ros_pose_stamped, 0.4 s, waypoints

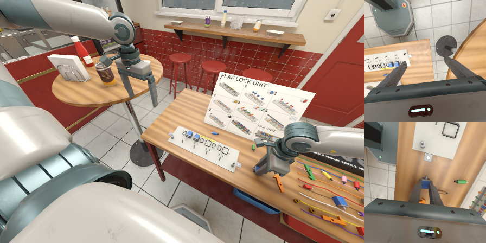R 468 -167 20, 0 0 -100, 100 9 0, 23. L 429 408 230, 0 0 -100, 0 100 0, 128. Base. Camera 124 39 574, 59 32 -74, 48 -88 0
right_pose: {position: {x: 0.4678, y: -0.1669, z: 0.0203}, orientation: {x: 0.675, y: 0.738, z: 0.001, w: 0.002}}
right_gripper: {position: 0.0228}
left_pose: {position: {x: 0.4290, y: 0.4081, z: 0.2296}, orientation: {x: 0.000, y: -1.000, z: 0.001, w: 0.001}}
left_gripper: {position: 0.1280}
base: {forward: 0.0000, left: 0.0000, turn_left: 0.000}

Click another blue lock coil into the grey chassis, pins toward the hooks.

right_pose: {position: {x: 0.4700, y: -0.1475, z: 0.0639}, orientation: {x: 0.630, y: 0.776, z: 0.000, w: 0.002}}
right_gripper: {position: 0.0000}
left_pose: {position: {x: 0.4290, y: 0.4077, z: 0.2297}, orientation: {x: 0.000, y: -1.000, z: 0.001, w: 0.001}}
